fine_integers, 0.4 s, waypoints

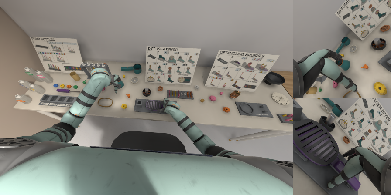R 412 -113 23, 3 1 -100, 100 2 3, 61, tips 13 -10 103, 13 89 104, 5 37 64. L 451 220 204, -1 0 -100, -100 2 1, 81, tips 13 10 103, 18 -89 104, 3 -89 105. Base. Camera 68 5 722, 51 3 -86, 7 -100 0
41212,-11347,2305,21909,22360,424,6083,1283,-1008,10339,1306,8925,10376,526,3746,6389,45129,22042,20449,21936,-22336,-97,8060,1274,1030,10332,1780,-8899,10427,342,-8947,10526,0,0,0

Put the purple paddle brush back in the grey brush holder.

41283,-11445,4070,21946,22351,428,4370,1278,204,10456,1307,7660,10530,495,3659,6181,45206,22048,20417,21935,-22337,-108,8060,1275,1029,10333,1781,-8898,10428,342,-8946,10526,2,-7,2
